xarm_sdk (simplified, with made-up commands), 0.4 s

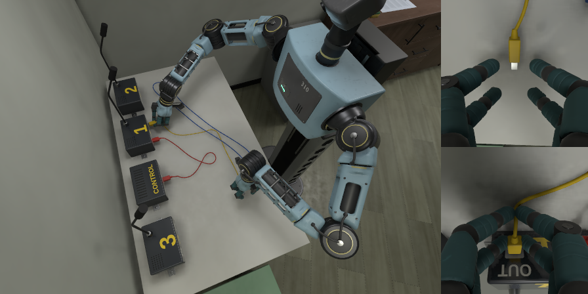R 581 -266 30, 43 1 -90, -1 100 1, 0, tips 18 -7 131, 19 8 131, -19 13 130, -19 -13 130. L 337 181 50, 0 9 -100, -100 -4 0, 31, tips 19 23 131, 19 -23 131, -19 -23 131, -19 24 131. Base. Camera 548 381 903, -20 -43 -88, -93 36 3
right.set_servo_cartesian([580.6, -266.0, 29.9, 179.3, 25.5, 180.0])
right.set_gripper_position(0)
right.move_thumb(18.2, -6.7, 131.4)
right.move_index(18.6, 8.3, 131.2)
right.move_middle(-18.6, 12.6, 130.3)
right.move_ring(-18.6, -12.8, 129.7)
left.set_servo_cartesian([336.8, 181.1, 49.8, -179.8, 5.2, -87.5])
left.set_gripper_position(232)
left.move_thumb(18.9, 23.3, 131.0)
left.move_index(18.6, -23.5, 131.0)
left.move_middle(-18.6, -23.2, 131.1)
left.move_ring(-18.6, 23.6, 131.3)
base.move(0.0, 0.0, 0.0)

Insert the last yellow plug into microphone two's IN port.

right.set_servo_cartesian([591.2, -266.4, 30.3, 179.2, 25.8, 179.9])
right.set_gripper_position(2)
right.move_thumb(19.1, 36.6, 90.7)
right.move_index(18.6, -41.7, 66.6)
right.move_middle(-18.6, -38.2, 72.6)
right.move_ring(-18.6, 36.6, 74.2)
left.set_servo_cartesian([337.5, 181.1, 49.4, -179.9, 5.2, -87.5])
left.move_index(18.6, -23.4, 131.0)
